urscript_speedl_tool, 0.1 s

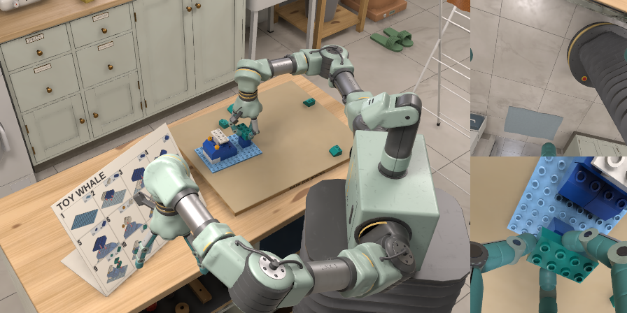R 49 1279 1479, 0 100 0, -51 0 86, 30, tips 0 -21 145, 21 11 146, -22 12 146. L -126 1054 813, 0 100 0, 10 0 99, 142, tips 0 82 147, 71 -41 147, -71 -41 147. Base. Camera 2253, 1 68 73, 100 -1 0

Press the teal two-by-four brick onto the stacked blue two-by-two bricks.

speedl(in_tool([0.003, 0.002, 0.010, 0.00, 0.00, 0.00]), a=5) # right
rq_move(227) # right
set_thumb([0.000, 0.000, 0.000]) # right
set_index([0.000, 0.000, 0.000]) # right
set_middle([0.000, 0.000, 0.000]) # right
speedl(in_tool([0.000, 0.000, 0.000, 0.00, 0.00, 0.00]), a=5) # left
rq_move(0) # left
set_thumb([0.000, 0.000, 0.000]) # left
set_index([0.000, 0.000, 0.000]) # left
set_middle([0.000, 0.000, 0.000]) # left
set_base([0.000, 0.000, 0.00])
